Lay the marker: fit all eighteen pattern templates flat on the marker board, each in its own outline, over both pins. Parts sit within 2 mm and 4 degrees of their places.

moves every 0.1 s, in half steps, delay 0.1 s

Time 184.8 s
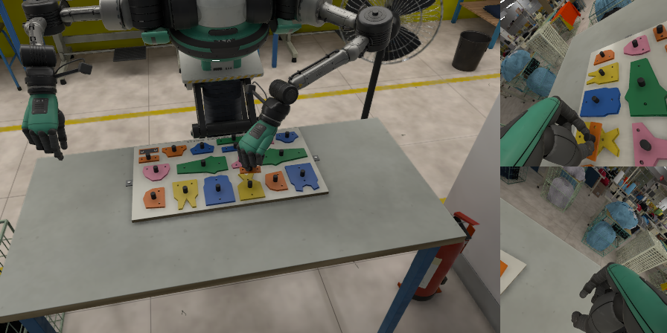C543 R385652431500600500510500401012t515527624i515566626m506543574r490540566l479539559e349611533 L491680452500600500569500572002t515466624i516443626m506455563r490457556l478458551e581612509

L378500548500496500500e428512443
L378498548500496500500e418510444
L377498550500494500500e409514447
L377500550e401520452
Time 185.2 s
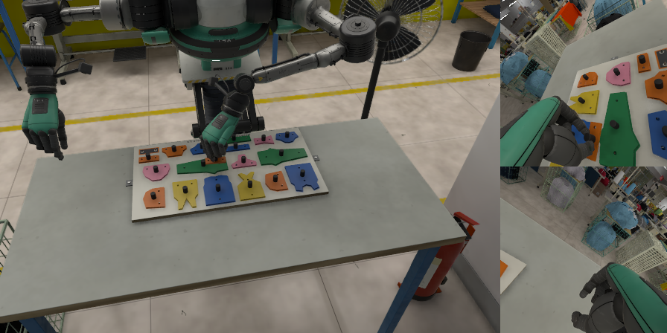C543 R385652431500600500510500401012t515527624i515566626m506543574r490540566l479539559e349611533 L466680462500600500567500574002t515466624i516443626m506455563r490457556l478458551e564615497

L377500550500496500500e394520460
L379498550500496500500e387518467
L379498550498494502500e384516477
L379500550e382540490
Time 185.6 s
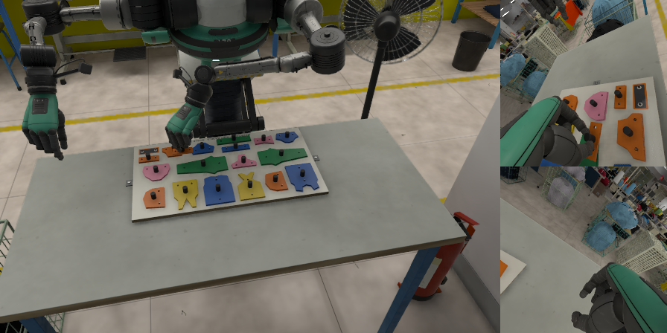C543 R385652431500600500510500401012t515527624i515566626m506543574r490540566l479539559e349611533 L444680471501600500565499576002t515466624i516443626m506455563r490457556l478458551e542619490

L384500549500496502500e386572507
L411512538e413582518
L443524524500498500500e443570524
L475530509e473554523
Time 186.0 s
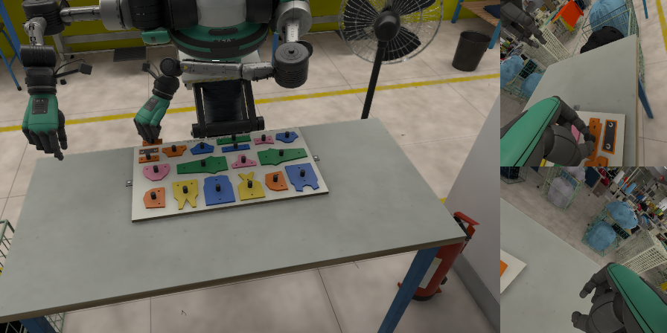C543 R384652431501600500510500401012t515527624i515566626m506543574r490540566l479539559e349611533 L422683480500600500563499578002t515466624i516443626m506455563r490457556l478458551e523633493

L494530503e492548519
L502520500e503532512
hold
L500500500
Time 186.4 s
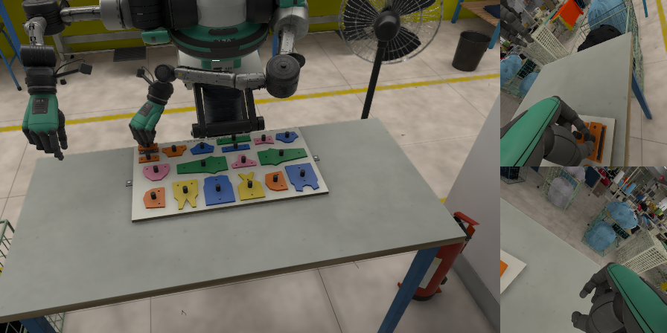C543 R385652431500600500510500401012t515527624i515566626m506543574r490540566l479539559e349611533 L422687480500600500562500578002t515466624i516443626m506455563r490457556l478458551e522639496

hold
hold
L500502500
L500506502500498500500e497516508
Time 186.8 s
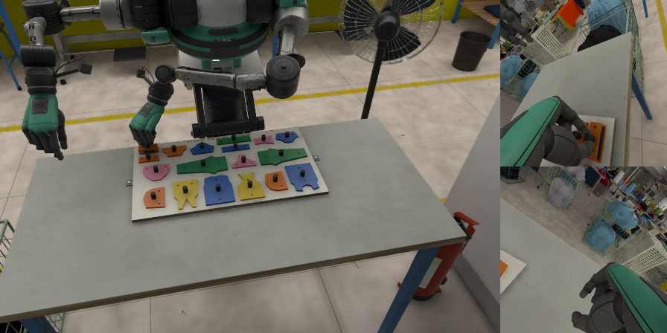C543 R385652431500600500510500401012t515527624i515566626m506543574r490540566l479539559e349611533 L421688480500600500562500578002t515466624i516443626m506455563r490457556l478458551e522639496

L500508502e499524512
L500510502e499524512
L500510500e501520510
L500512500e499520510
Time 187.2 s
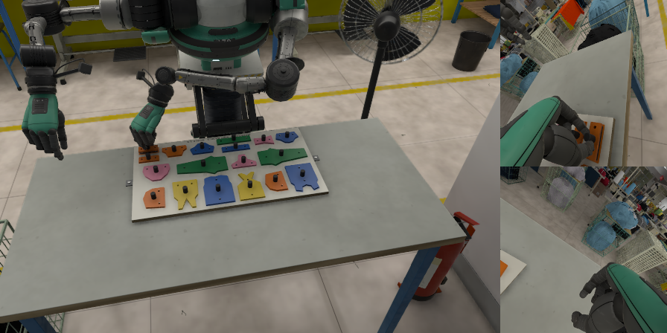C543 R385652431500600500510500401012t515527624i515566626m506543574r490540566l479539559e349611533 L421690480500600500562500579002t515466624i516443626m506455563r490457556l478458551e522644498

L502508500e499514508
hold
L500500500
hold
Lt502490497i501510497
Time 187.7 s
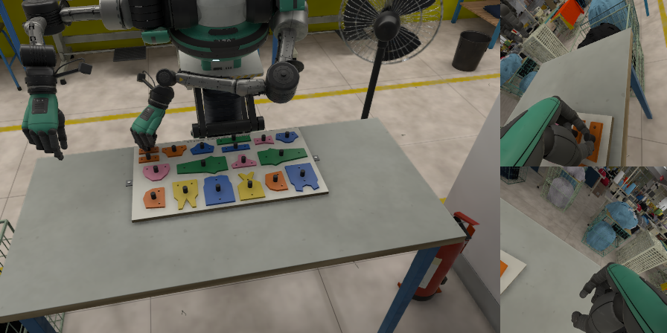C543 R385652431500600500510500401012t515527624i515566626m506543574r490540566l479539559e349611533 L421691480500600500562500579003t515467624i516443626m506455562r490457556l478458551e522646499

Lt501495499i501505499
L500502500t500501500i501500500
Li500499500
Lt500502500i500498500
Lt500502500i499498500
Lt500503500i499497500
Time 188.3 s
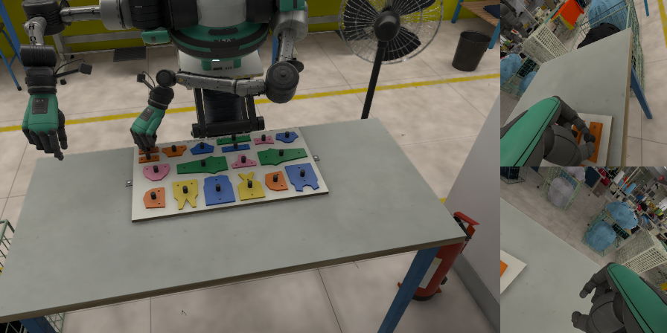C543 R385652431500600500510500401012t515527624i515566626m506543574r490540566l479539559e349611533 L421691480500600500562500579006t515469624i516441626m506455562r490457556l478458551e522646499

L502486500t500505500i499493499m500500502r500501502l500501501
L502466500t500503500m500501507r500502506l501502505
L512454497500498500500m500501505r500502504l500501504
L527456495500496500500m500501507r500501507l500501503
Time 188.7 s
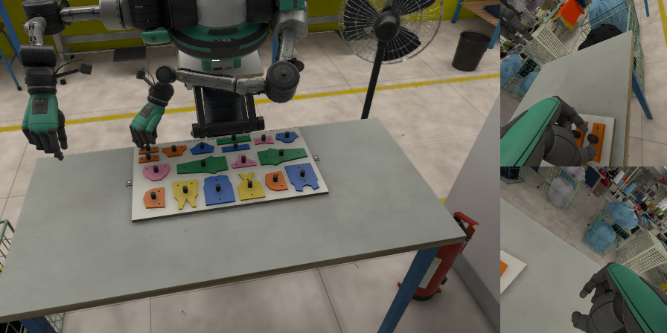C543 R385652431501600500510500401012t515527624i515566626m506543574r490540566l479539559e349611533 L423684480500600500561500579013t515473624i515434625m506456568r490459560l478460555e523644498

L564470485500492500500m500500505r500501505l501502503
L603486476500486500500m500500505r500501505l501501503
L630490469500482500500r500500502e614496505
L636482469500480500500m500500502r500500501l500500501e617490512
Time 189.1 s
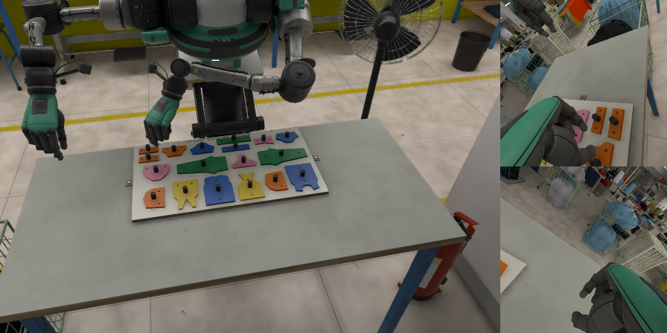C543 R385652431501600500510500401012t515527624i515566626m506543574r490540566l479539559e349611533 L441681476500600500554500584013t515473624i515434625m506456573r490460566l479461558e539644498

L636474471500480498500l500500501e617484520
L636474473502480498500l500500501e613484531
L636472473502480498500e612480541
L636472475500480500500e609476551
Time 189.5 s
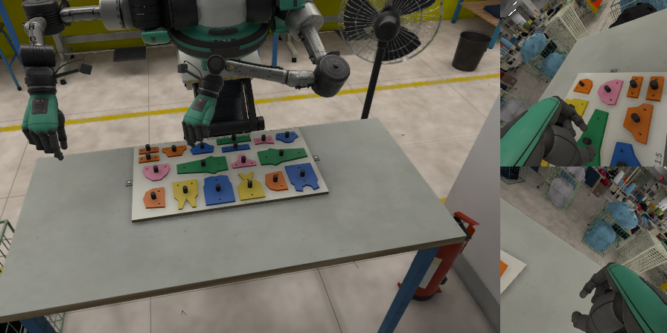C543 R385652431501600500510500401012t515527624i515566626m506543574r490540566l479539559e349611533 L468676470500600500542500591013t515473624i515434625m506457574r490460566l478461559e562641504

L635474477500480500500e604472558
L635474479502480498500e599468566
L635474483502480498500e590466575
L632474487500480500500e585462582
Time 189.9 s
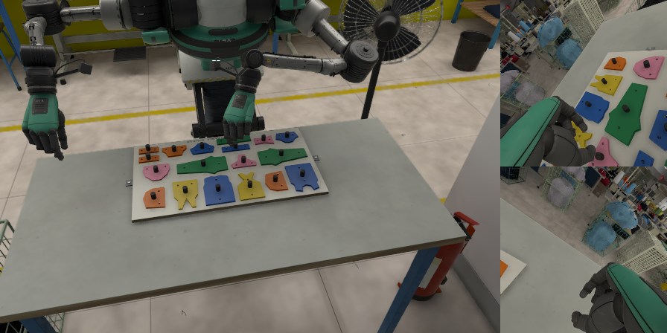C543 R385652431501600500510500401012t515527624i515566626m506543574r490540566l479539559e349611533 L499670466500600500527500596013t515473624i515434625m506457574r490460566l478461559e583635518

L632476491500482500500
L634476491500482498500
L633474495500480498500
L631476499502480500500
